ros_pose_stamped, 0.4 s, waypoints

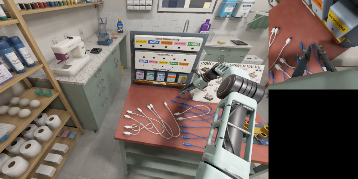R 711 -111 66, 18 49 -85, 94 -35 -1, 23. Base. Camera 4 149 636, 76 13 -64, 17 -99 0
pose: {position: {x: 0.7108, y: -0.1109, z: 0.0657}, orientation: {x: -0.791, y: -0.549, z: -0.220, w: 0.157}}
gripper: {position: 0.0232}
base: {forward: 0.0000, left: 0.0000, turn_left: 0.000}

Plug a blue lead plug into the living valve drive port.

pose: {position: {x: 0.7099, y: -0.1060, z: 0.0407}, orientation: {x: -0.793, y: -0.548, z: -0.218, w: 0.154}}
gripper: {position: 0.0203}
base: {forward: 0.0006, left: 0.0005, turn_left: 0.000}
